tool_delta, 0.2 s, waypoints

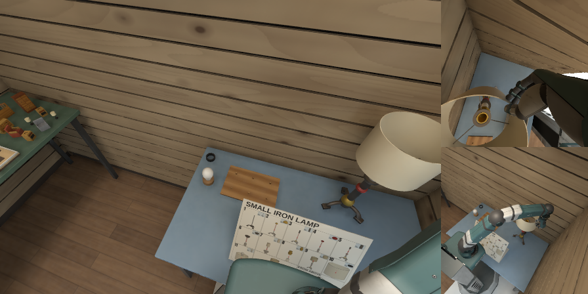R 665 461 337, -44 79 42, 54 61 -59, 6, tips 15 31 124, 24 53 125, 6 52 124. Base. Camera 1693, 0 78 63, 100 0 0

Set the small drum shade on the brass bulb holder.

R500503504501500500494t500505499i499498499m500498499 B500500500
